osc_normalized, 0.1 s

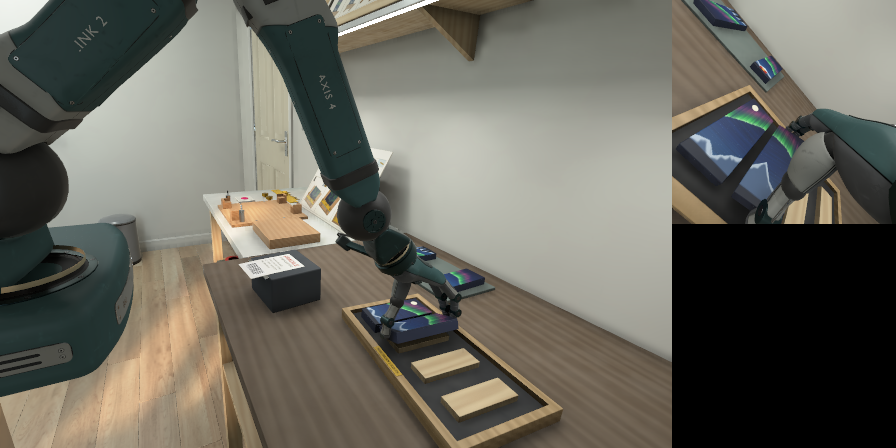R 575 -74 42, 2 -11 -99, 100 -2 2, 96, tips 16 -22 118, 21 111 122, 5 109 124. Base. Camera 206 -468 381, 44 85 -30, 89 -45 3

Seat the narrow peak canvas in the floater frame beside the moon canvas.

[0.001, -0.008, -0.026, -0.009, -0.005, -0.001, -1.00, 0.000, 0.000, 0.000, 0.000, 0.000, 0.000, 0.000, 0.000, 0.000, 0.000, 0.000, 0.000]
